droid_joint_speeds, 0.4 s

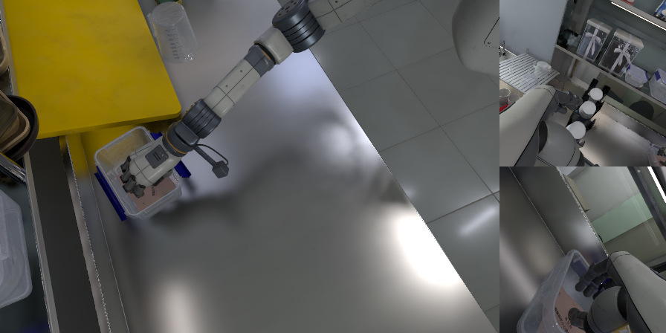R joints 18 49 -8 51 15 -26 22, 478 -613 57, 13 -40 -91, 86 -41 30, 24, tips 15 27 124, 21 66 126, 4 66 125, -13 66 122, -27 68 109. L joints 68 27 -21 86 76 -81 54, 540 56 464, -9 -84 -54, -100 9 3, 96, tips 15 12 123, 21 -106 124, 4 -106 125, -13 -107 122, -28 -104 102. Torso joints 741. Camera 696 -215 838, -39 -23 -89, -38 92 -7

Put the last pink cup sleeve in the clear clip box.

[-0.51, 0.39, 0.30, 0.93, 0.20, -0.59, 0.20, 0.42, 0.000, -0.040, 0.000, 0.000, 0.040, 0.000, 0.000, 0.040, 0.000, 0.000, 0.039, 0.000, 0.000, 0.040, 0.000, 0.00, 0.00, 0.00, 0.00, 0.00, 0.00, 0.00, 0.00, 0.000, 0.000, 0.000, 0.000, 0.000, 0.000, 0.000, 0.000, 0.000, 0.000, 0.000, 0.000, 0.000, 0.000, 0.000, 0.000]
